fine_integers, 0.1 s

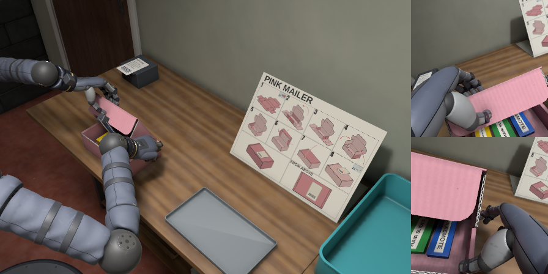R 529 -135 854, 10 39 -92, 98 -18 3, 85, tips 21 -4 124, 24 96 125, 6 96 125, -10 40 65, -21 39 59. L 533 17 964, 18 -36 -91, -98 -7 -17, 36, tips 16 -22 124, 21 -72 126, 4 -73 126, -12 -73 121, -27 -75 109. Base. Camera 41 -922 1750, 52 53 -67, 71 -71 0
52880,-13541,85401,-21874,-18441,-4843,8489,2127,-386,12415,2363,9618,12522,622,9588,12534,-967,3989,6473,-2127,3883,5861,53321,1690,96356,21208,-20488,5899,3553,1582,-2202,12405,2136,-7227,12575,400,-7283,12551,-1218,-7293,12146,-2707,-7456,10943,0,0,0

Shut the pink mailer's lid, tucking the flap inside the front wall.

52955,-13812,85125,-21897,-18521,-4838,8305,1127,-186,12415,2352,9535,12529,620,9607,12535,-968,3997,6639,-2095,3883,5855,52963,1568,95867,21256,-20678,6336,3474,1413,-2321,12399,2130,-7165,12579,406,-7234,12575,-1214,-7256,12144,-2714,-7468,10943,-11,2,1
